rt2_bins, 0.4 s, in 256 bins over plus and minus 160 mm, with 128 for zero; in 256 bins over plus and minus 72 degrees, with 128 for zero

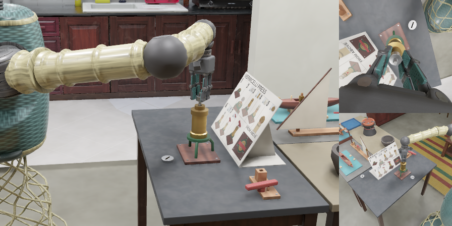R 726 -150 242, -1 0 -100, -61 79 1, 29. Camera 79 -1743 791, 30 89 -34, 95 -31 2

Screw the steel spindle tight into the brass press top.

0 128 128 127 128 128 54 216
